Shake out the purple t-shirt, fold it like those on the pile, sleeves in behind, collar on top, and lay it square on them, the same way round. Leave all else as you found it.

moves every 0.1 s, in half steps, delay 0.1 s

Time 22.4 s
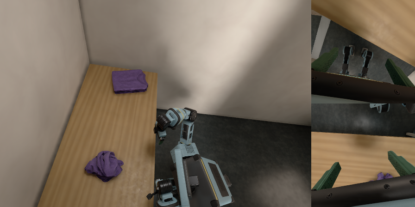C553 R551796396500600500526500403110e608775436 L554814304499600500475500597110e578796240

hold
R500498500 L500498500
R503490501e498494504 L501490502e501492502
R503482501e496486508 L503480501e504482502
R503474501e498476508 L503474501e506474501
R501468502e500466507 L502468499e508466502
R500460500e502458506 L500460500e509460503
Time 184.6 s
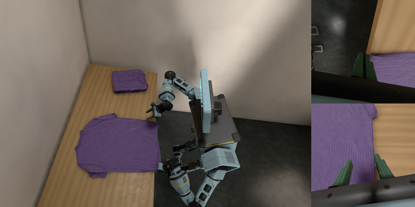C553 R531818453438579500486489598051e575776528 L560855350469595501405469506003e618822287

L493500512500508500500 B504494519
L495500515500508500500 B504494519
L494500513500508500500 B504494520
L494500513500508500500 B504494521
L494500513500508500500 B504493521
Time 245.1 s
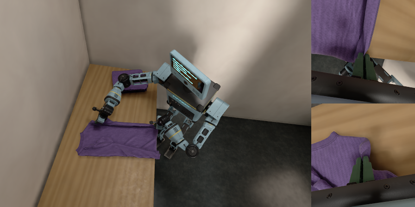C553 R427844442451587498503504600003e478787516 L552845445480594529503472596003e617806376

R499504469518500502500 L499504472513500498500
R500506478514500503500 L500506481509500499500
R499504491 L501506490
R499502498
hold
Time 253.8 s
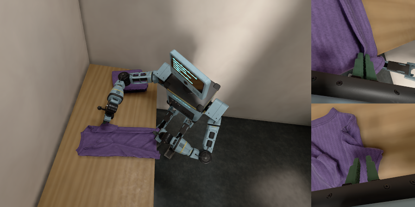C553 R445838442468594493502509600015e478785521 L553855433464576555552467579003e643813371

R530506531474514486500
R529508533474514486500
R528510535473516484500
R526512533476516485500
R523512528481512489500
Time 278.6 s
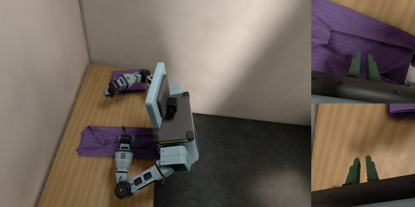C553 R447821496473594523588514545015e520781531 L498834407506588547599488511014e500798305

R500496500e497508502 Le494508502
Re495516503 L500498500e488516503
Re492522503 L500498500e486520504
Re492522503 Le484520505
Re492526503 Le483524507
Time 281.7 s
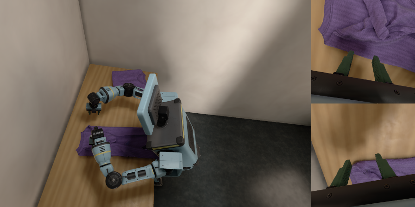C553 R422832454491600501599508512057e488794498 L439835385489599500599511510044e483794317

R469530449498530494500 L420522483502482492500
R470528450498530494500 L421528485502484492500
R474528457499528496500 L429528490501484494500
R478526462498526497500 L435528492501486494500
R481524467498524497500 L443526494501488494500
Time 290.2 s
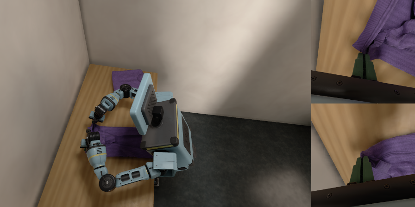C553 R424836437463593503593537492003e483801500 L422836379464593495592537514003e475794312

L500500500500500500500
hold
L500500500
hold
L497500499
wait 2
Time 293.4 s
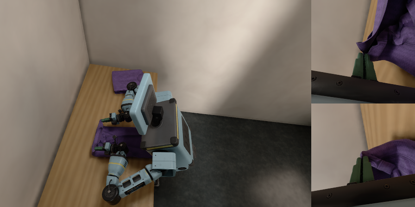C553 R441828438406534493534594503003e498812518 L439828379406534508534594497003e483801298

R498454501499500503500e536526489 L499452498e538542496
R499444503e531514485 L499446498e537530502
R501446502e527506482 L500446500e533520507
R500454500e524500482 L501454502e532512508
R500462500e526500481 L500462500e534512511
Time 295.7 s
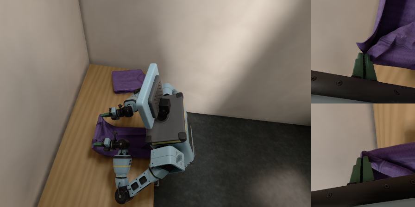C553 R441810438406534493534594503003e514819510 L439810379406534508534594497003e501815301

B483499500
R504496499500500500500 B473498500
B463498500
B455497500
B448497500
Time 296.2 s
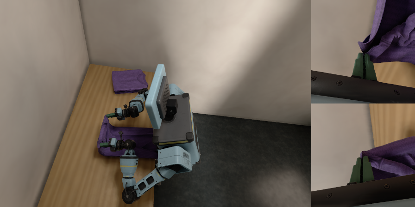C553 R455810439406534493534594503003e525819510 L453810380406534508534594497003e512815302

B442497500
B438497500
L502498499 B435496500
B435496500
B435496500
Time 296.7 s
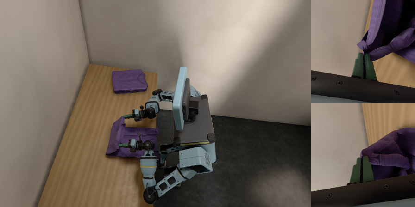C553 R489810439406534493534594503003e557819511 L487810380406534508534594497003e545815303

B438496500
B441497500
B446497500
B453497500
B461498500
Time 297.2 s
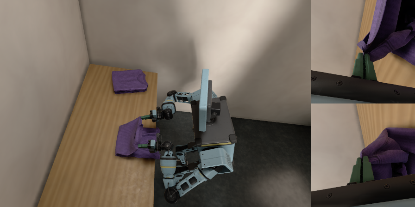C553 R522810440406534493534594503003e591819512 L520810381406534508534594497003e579815304

B470498500
B480499500
B490499500
hold
hold
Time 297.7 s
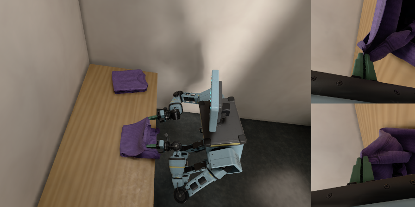C553 R534810441406534493534594503003e606819513 L532810382406534508534594497003e594815304

hold
hold
hold
hold
hold
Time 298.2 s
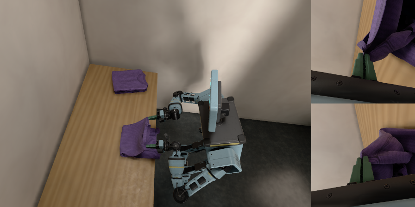C553 R534810441406534493534594503003e606819513 L531810382406534508534594497003e593815304

hold
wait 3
R507508500499500503500 L507508500499500503500
R516516499499498506500 L519516500501502504500
R524526501500498507500 L529526500502502506500
R530534502499498510500 L535534499501502509500
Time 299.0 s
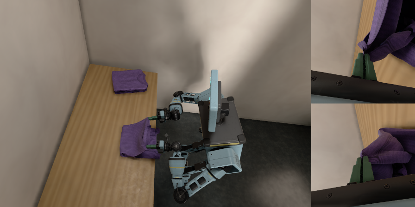C553 R535812441406532493532595502003e608820514 L533812382406533509532595497003e595817304

R530536502499496510500 L536536500500504512500
R532538501499496510500 L536538500502504511500
R532538501499498510500 L535538499501502509500
R531536499499498510500 L535538499501502509500
R529538500498496508500 L536538500501504509500
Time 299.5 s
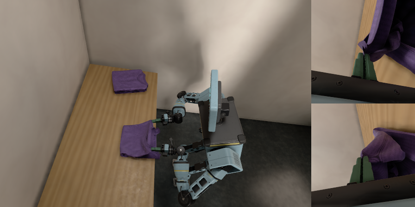C553 R544822441403524490524597503003e620825518 L543822382404524512524597497003e605823300

R529538500498496508500 L534540501499504510500e529510486
R531538499499496510500 L533540500501504509500
R529538500498498508500 L533540500503504508500
R526540500498498508500 L535540499501504509500
R526540500498498508500e525506505 L533540500501504509500
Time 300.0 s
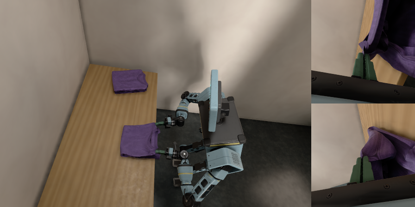C553 R552832441402516486516599502003e631827521 L553833382402516515516599498003e614826296

R526538500498498508500 L531540499500504507500
R526540500500498507500 L531542499500504507500
R526542500500496507500 L531542499503504508500
R526540500500496507500 L528542499502502506500e519506500
R522534500499498506500 L523536499501502504500e510504501
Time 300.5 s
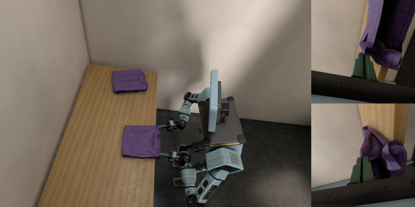C553 R559844441402508484508600502003e638829522 L562844382402508519508600499003e622829295

R515524497498498504500 L514526500501502504500
R506512498 L507514500
hold
R500500500
hold
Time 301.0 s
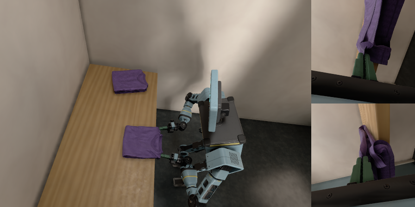C553 R563849441402505482505600501003e641830521 L565850382402505521505600499003e624830295

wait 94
R503506501 L502502499
R507512500 L506506498
R514516500 L509512499
R517520501 L512514500
R514518500 L510510501
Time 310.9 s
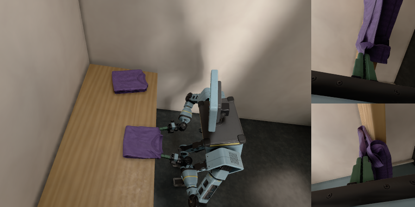C553 R564851441402505482505600501003e642830521 L566852382402505521505600499003e624831295

R511514498 L507508500
hold
hold
R500500500
hold
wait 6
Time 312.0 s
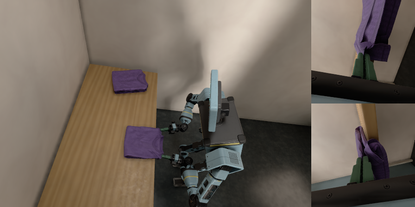C553 R567855441402505482505600501003e644831521 L568853382402505521505600499003e626831295

hold
hold
R500500500500500500512 L500500500500500500511
hold
hold
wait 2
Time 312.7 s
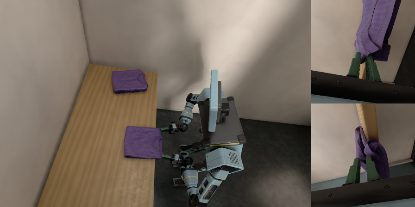C553 R567855441402505482505600501015e644831521 L568853382402505521505600499014e626831295

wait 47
R503500501500500500540 L503500501500500500540
R514502503500500500540 L513502498500500500540
R526504502500502500540 L523504499500500500540
R530508502500508500540 L522508497500504500540
R526512502500516500540 L518510498500508500540
R518516498501526502533e515532457 L511514495501510502536
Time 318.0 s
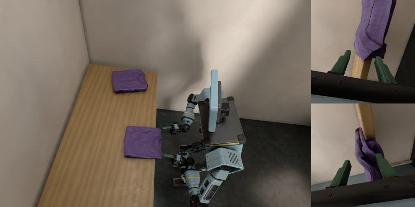C553 R572856441401505486505600501066e647832520 L572855381403505523505600499064e628831294

R510518493499532503500 L504516492501512502500
R508520487498532501500 L500518488501514502500
R505522482500530500500 L501520487501516502500
R502520482500526500500 L501518487500512500500
R502516484500520500500 L501512490500508500500
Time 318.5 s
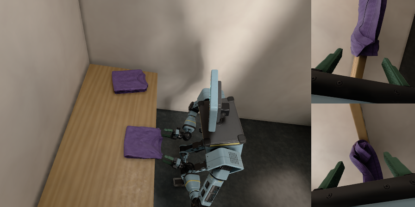C553 R575861438401504514504600500092e651842504 L573860379406504535504600499093e628827289

R502510492 L499506496
hold
hold
hold
hold
hold
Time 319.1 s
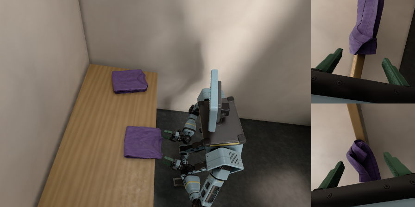C553 R575863437402504520504600499092e652845496 L573861378407504537504600499093e628825287

R499500498
hold
hold
hold
R492494498500500500512 L492502503500500500512
R482490498 L483504507
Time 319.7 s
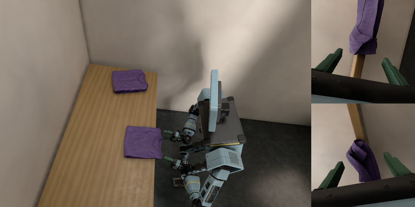C553 R575863436402504520504600499092e652845496 L573861378407504537504600499093e628825287

R472490497 L472504511e479502512
R466492499 L464502514
R461494502 L459502515
R461498502 L461502514
R462500504e473500499 L462500515
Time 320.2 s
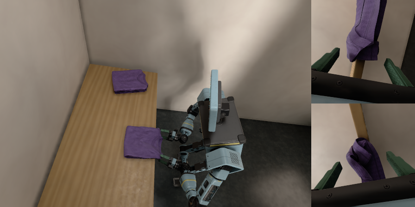C553 R566861436402504520504600499104e648845495 L564862381407504537504600499105e623826291

R461500506e472498501 L461500516
R461500509e477496501 L459500517
R463500510e479496502 L462500515
R471500510 L471500514
R481500508 L479500509
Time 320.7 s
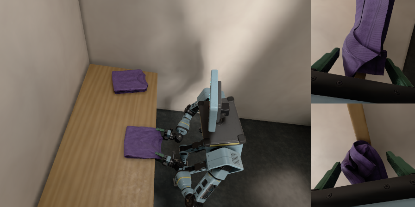C553 R555861438402504520503600499104e641845495 L553862386407504537503600499105e618828295

R491500504 L489500505
hold
hold
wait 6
R498494501 L500496500
R498488501 L500490500
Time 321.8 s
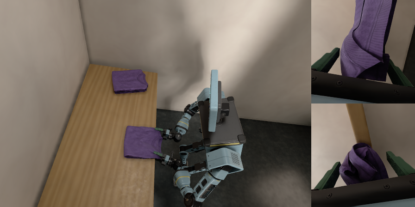C553 R553861439402504520504600499104e640844495 L551862387407504537504600499105e616828297

R498484501 L502484499
R500484500 L504482499
R502486499 L506482498
R504488499 L508482497
R509490499 L509484496
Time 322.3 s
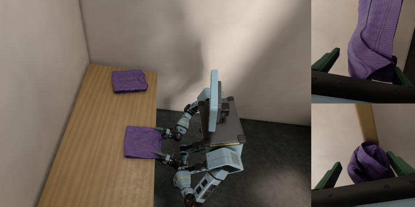C553 R553857439402504520504600499104e640844496 L552858386407504537504600499105e617827295

R513492498 L511486495
R516492499 L514486496
R518494498 L516486495e501492490
R516494499 L514488496
R511492498 L509486496
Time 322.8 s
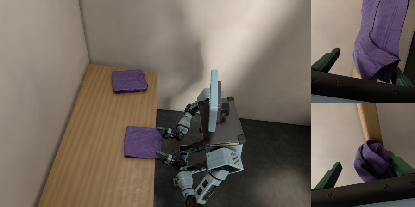C553 R557854439402504520504600499104e642844497 L556853385407504537504600499105e618825292

R506486498 L506484498
R503482498 L504482499
R502484499 L502484499
R500488500 L500486500
hold
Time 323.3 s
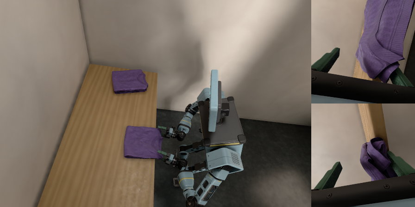C553 R559851438402504520504600499104e643844497 L557849385407504537504600499105e618824291

R500498500
hold
hold
hold
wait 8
R500502500500500500460 L500502500500500500460
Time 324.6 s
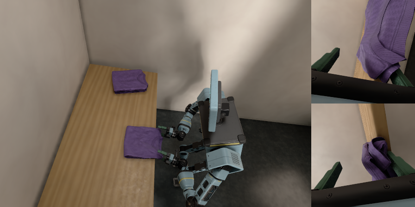C553 R559850438402504520504600499104e643844497 L557848385407504537504600499105e618824291

R500506500500500500460 L500506500500500500460
R500512500500500500460 L500512500500500500460
R499514498500500500460 L500516500500500500460
R497516499500500500460e493500500 L500516500500500500460
R497516499500500500460 L498516501500500500460
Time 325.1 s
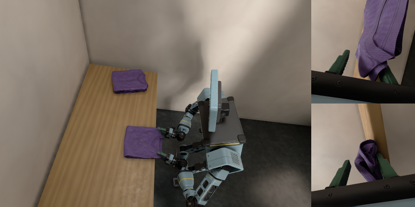C553 R558852438402504520504600499052e643845497 L557851385407504537504600499054e618825291

R498516501500500500490 L498516501500500500460
R500516500500500500490 L500514500
R499516498500500500490 L500514500
R499514498500500500490 L500516500
R499512498500500500491 L500514500
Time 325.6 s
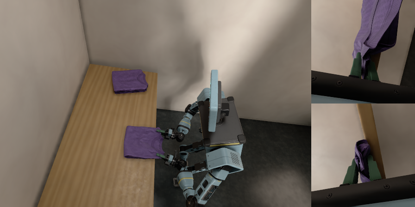C553 R558857438402503520503600499018e642845496 L557855385407504537503600499008e619826292

R499508498500500500491 L498510501
R500506500500500500493
R500502500500500500495
hold
hold
